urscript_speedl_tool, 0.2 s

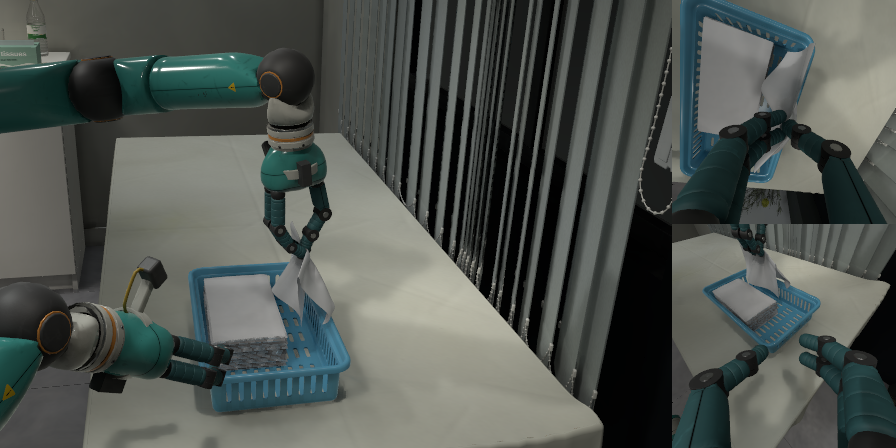R -131 438 689, 44 54 72, 85 0 -52, 33, tips 0 -26 145, 12 24 146, -12 24 146. L -31 421 956, 10 99 8, 89 -13 45, 0, tips 0 6 147, 12 -5 148, -12 -5 148. Camera 1315, 2 38 93, 100 -4 0

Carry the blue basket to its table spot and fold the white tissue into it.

speedl(in_tool([0.000, 0.000, 0.000, 0.00, 0.00, 0.00]), a=5) # right
rq_move(187) # right
set_thumb([0.000, 0.000, 0.000]) # right
set_index([0.000, 0.000, 0.000]) # right
set_middle([0.000, 0.000, 0.000]) # right
speedl(in_tool([-0.001, -0.004, 0.019, 0.00, 0.00, 0.00]), a=5) # left
rq_move(255) # left
set_thumb([0.000, 0.000, 0.000]) # left
set_index([0.000, 0.000, 0.000]) # left
set_middle([0.000, 0.000, 0.000]) # left
